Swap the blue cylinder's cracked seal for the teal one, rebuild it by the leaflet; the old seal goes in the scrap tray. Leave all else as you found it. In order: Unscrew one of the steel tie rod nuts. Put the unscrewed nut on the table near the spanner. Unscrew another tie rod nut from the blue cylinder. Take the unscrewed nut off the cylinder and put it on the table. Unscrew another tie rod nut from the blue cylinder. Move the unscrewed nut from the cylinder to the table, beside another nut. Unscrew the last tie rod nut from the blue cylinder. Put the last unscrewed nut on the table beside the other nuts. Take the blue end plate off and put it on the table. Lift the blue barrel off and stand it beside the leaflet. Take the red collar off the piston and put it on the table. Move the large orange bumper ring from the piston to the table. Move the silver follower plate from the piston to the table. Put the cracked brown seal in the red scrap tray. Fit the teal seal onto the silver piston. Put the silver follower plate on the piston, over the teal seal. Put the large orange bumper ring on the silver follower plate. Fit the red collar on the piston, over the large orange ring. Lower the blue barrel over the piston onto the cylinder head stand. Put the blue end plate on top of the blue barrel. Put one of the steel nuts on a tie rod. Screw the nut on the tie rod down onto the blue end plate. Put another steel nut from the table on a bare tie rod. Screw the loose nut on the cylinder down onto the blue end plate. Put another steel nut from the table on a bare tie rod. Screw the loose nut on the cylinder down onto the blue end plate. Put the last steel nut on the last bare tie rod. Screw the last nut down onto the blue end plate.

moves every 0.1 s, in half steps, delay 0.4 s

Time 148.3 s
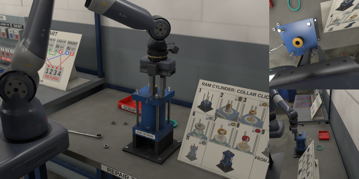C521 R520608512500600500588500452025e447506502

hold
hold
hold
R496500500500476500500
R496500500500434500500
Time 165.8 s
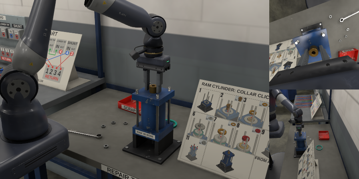C521 R517609526500600500417500556033e447506506

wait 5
R498480500
R498458500
R498440502
R498432502
R496434502
R494446504
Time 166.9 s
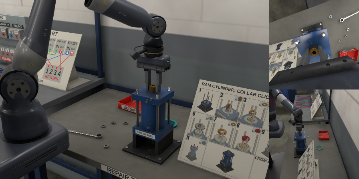C521 R517607526500600500417500556030e445506506

R487464513500500498500
R474478528
R459486543
R446492556
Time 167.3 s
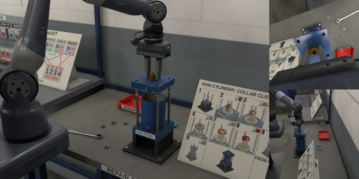C521 R516595526499600500417499556030e441504505

R438498566
R431504573
R429510575
R429516575
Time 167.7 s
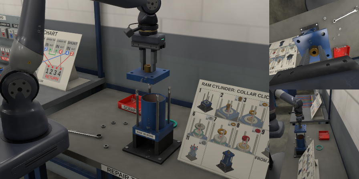C521 R511591532500600500417500556030e436502506

R433520573
R433524573
R433532571
R434538568
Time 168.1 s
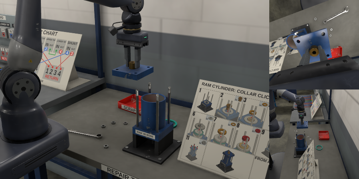C521 R497593548500600500417501556030e429501508

R438544566
R440548564
R444556560
R448562556
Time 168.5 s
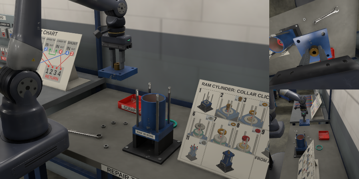C521 R482599564501600500417501556030e427501513

R453570551
R457576545
R464582538
R470588532
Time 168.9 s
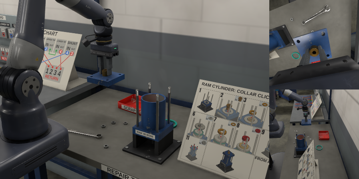C521 R469611579501600500417501556030e428504523

R480592523
R485590515
R492580507
R496566502
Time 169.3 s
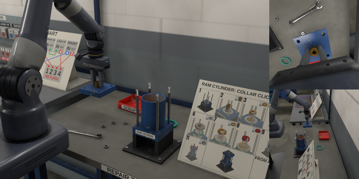C521 R460629589500600500417501556030e430510537

R500548498
R500534496
R502522496
R502512498
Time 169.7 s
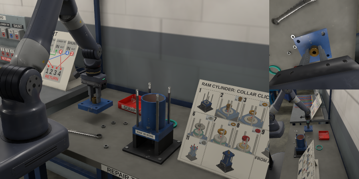C521 R456649594500600500417500556030e435521551

R500504498
hold
R500496498
hold
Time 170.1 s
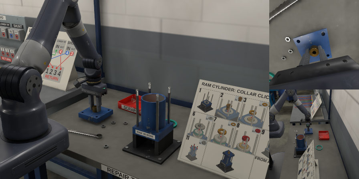C521 R456659594500600500417500556030e437526556

hold
R500500498500500500512
hold
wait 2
R500490496
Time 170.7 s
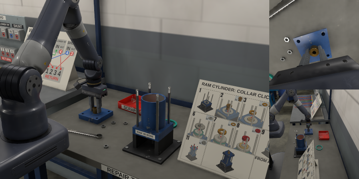C521 R456660594500600500417500556030e437527557

R500470496
R502446498500500500540
R502428498500500500540
R505418492500500500540
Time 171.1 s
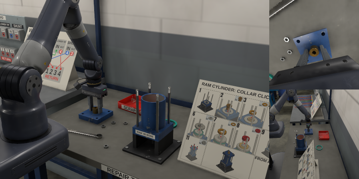C521 R456660594500600500417500556042e437527557

R513406483500500500540
R522404474500500500540
R530406466500500500540
R539416455
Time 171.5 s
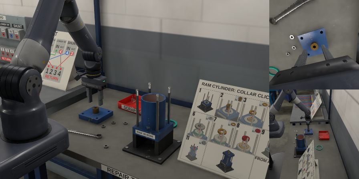C521 R456648594500600500417500556056e435521551

R547424447
R552432440
R556440436
R560448434
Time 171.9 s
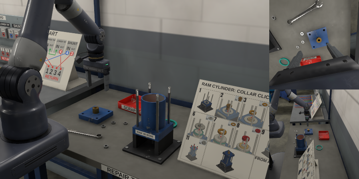C521 R462627588500600501417500556092e431510537

R562456432
R565460430
R567466427
R567470425
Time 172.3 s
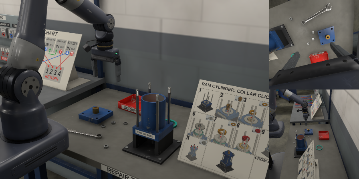C521 R473613575500600501417500556109e430504523

R567476425
R569480423
R571484423
R569490425
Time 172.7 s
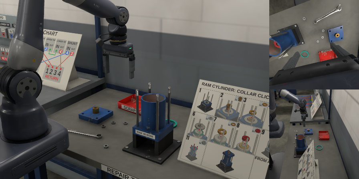C521 R487605559500600501417500556109e430502514

R567494425
R560500434
R550504445
R539510457
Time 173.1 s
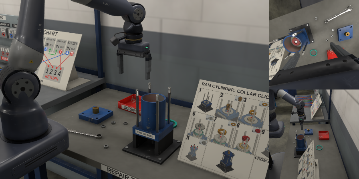C521 R502600542500600501417500556109e434502509

R524518472
R511532485
R504546494
R500552498
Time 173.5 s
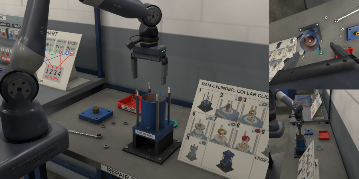C521 R514601529500600501417500556109e441504506

R498550500
R498544500
R498540500
R500534500
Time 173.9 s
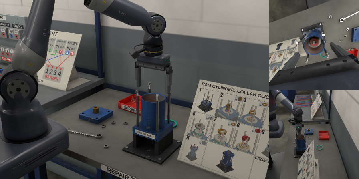C521 R517609526500600500417500556109e446506506

R498530500
R498520500
hold
R500502498
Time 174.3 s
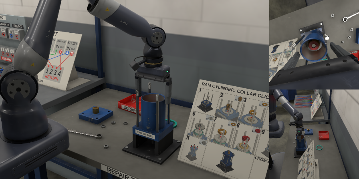C521 R517619526500600500417500556109e451509508

R500500498500500500466
hold
hold
hold
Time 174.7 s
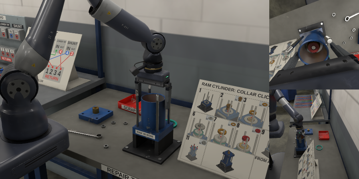C521 R517622526500600500417500556109e453510508

hold
R498498500
hold
hold
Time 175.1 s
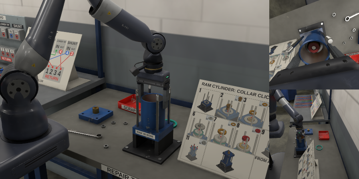C521 R517623526500600500417500556090e453510508

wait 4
R498478500
R500454500
R500434500
R500426500
R500412500
R500402500
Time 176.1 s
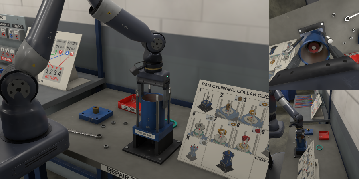C521 R517621526500600500417500556090e452510508

R500402498
R500410498
R500424500
R502440498
